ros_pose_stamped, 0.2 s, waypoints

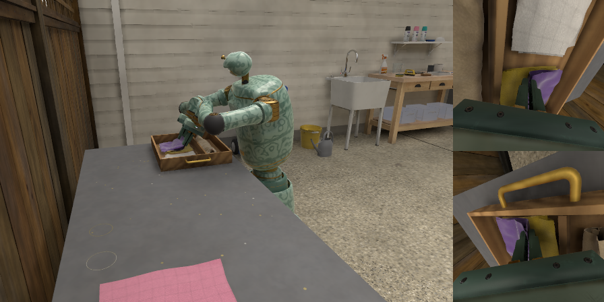R 498 -71 49, 51 8 -86, -86 0 -51, 5. L 495 35 49, 51 -8 -86, 86 0 51, 4. Base. Camera 801 1600 563, -30 -89 -33, -95 32 0
right_pose: {position: {x: 0.4982, y: -0.0714, z: 0.0488}, orientation: {x: -0.690, y: 0.673, z: -0.161, w: 0.211}}
right_gripper: {position: 0.0045}
left_pose: {position: {x: 0.4952, y: 0.0352, z: 0.0488}, orientation: {x: 0.689, y: 0.673, z: 0.161, w: 0.214}}
left_gripper: {position: 0.0041}
base: {forward: 0.0000, left: 0.0000, turn_left: 0.000}

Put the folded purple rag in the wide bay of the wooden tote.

right_pose: {position: {x: 0.4988, y: -0.0714, z: 0.0492}, orientation: {x: -0.690, y: 0.673, z: -0.160, w: 0.211}}
right_gripper: {position: 0.0195}
left_pose: {position: {x: 0.4957, y: 0.0352, z: 0.0492}, orientation: {x: 0.689, y: 0.672, z: 0.164, w: 0.217}}
left_gripper: {position: 0.0191}
base: {forward: -0.0001, left: -0.0002, turn_left: 0.000}
